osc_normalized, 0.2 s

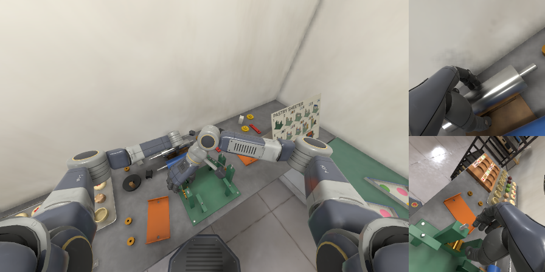R 326 79 1002, 4 4 -100, -56 83 1, 41, tips 15 19 124, 21 74 125, 4 75 125, -12 75 122, -27 77 109. L 616 180 854, 0 0 -100, -86 -51 0, 64, tips 15 -8 125, 24 -86 126, 6 -86 126, -10 -40 66, -21 -39 60. Base. Head 0 48. Camera 113 1 1528, 67 0 -75, 0 -100 0

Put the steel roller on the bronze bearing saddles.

[0.000, 0.000, 0.000, 0.000, 0.000, 0.000, 0.15, 0.000, 0.000, 0.000, 0.000, 0.000, 0.000, 0.000, 0.000, 0.000, 0.000, 0.000, 0.000, 0.000, 0.000, 0.000, 0.000, 0.000, 0.000, 0.000, 0.000, 0.000, 0.10, 0.000, -0.025, 0.000, 0.000, 0.025, 0.000, 0.000, 0.033, 0.000, 0.000, 0.000, 0.000, 0.000, 0.000, 0.000, 0.000, 0.000, 0.000, 0.000, 0.000]
